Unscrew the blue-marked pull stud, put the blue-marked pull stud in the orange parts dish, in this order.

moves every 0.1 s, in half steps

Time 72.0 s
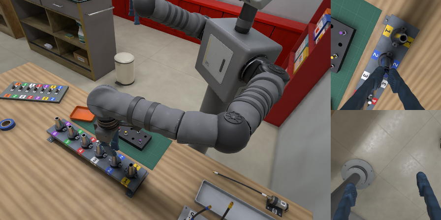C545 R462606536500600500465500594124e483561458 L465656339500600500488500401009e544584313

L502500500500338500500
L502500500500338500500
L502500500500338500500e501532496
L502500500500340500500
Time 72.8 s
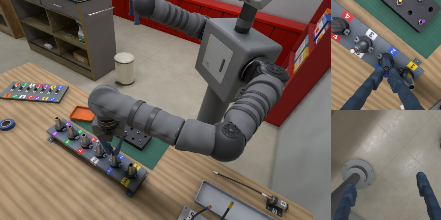C545 R462606536500600500465500594124e483560458 L466655339500600500600500507009e545593312

L500496502502338500500
L500496502500340500500
L500494502500340500500
L500494502500340500500
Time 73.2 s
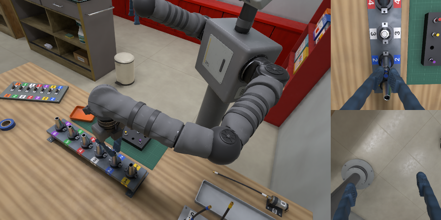C545 R462606536500600500465500594124e483560458 L466655339500600499559500581009e544597313

L500494502502350502500
L500494500502392502500
hold
hold
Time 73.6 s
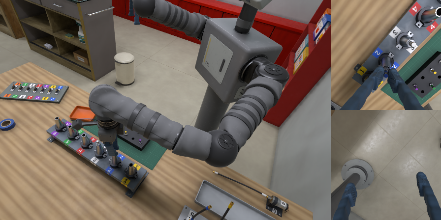C545 R462606536500600500465500594124e483561458 L466655339500600500497500600009e544602313

L500494500500492500500
hold
hold
L500494500500500500514
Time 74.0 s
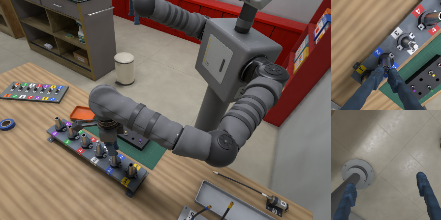C545 R462606536500600500465500594124e483561458 L466655339500600500493500600009e544602313

hold
hold
hold
L500500500
hold
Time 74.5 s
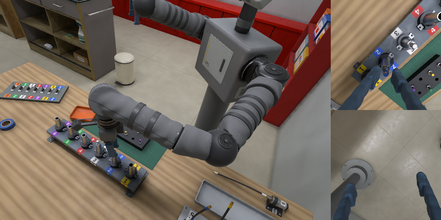C545 R462606536500600500465500594124e483561458 L466654339500600500493500600023e544601313

L500502500500512500500
L500502500500554500500
L500502500500602500500
L500502500500638500500
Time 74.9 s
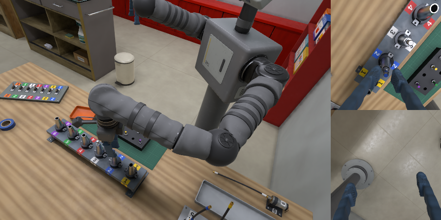C545 R462606536500600500465500594124e483561458 L466654339500600500515500599023e544600313

L500502500500656500500
L500502500500662500500
L500502500500664500500
L500502500500664500500
